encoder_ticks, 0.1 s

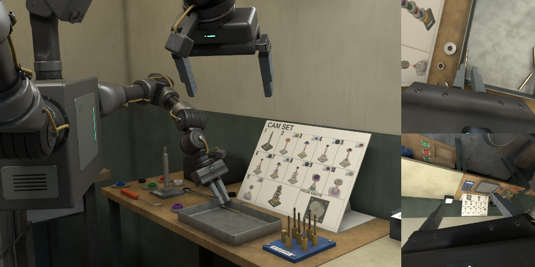R joints -3 131 16 94 -53 66 68, 445 -429 453, 21 53 -82, -93 37 0, 110. L joints 98 62 -123 126 -38 -23 -96, 484 305 40, 42 -28 -86, -80 -57 -21, 15. Torso joints 724. Base. Camera 384 -1127 502, 2 99 -17, 100 -3 -3
2014,3537,2225,3121,1446,2799,2819,110,3168,2751,651,3477,1621,1786,956,15,724,0,0,2048

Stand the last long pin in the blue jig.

2014,3537,2225,3121,1446,2799,2819,110,3143,2749,650,3459,1644,1781,932,15,724,0,0,2048
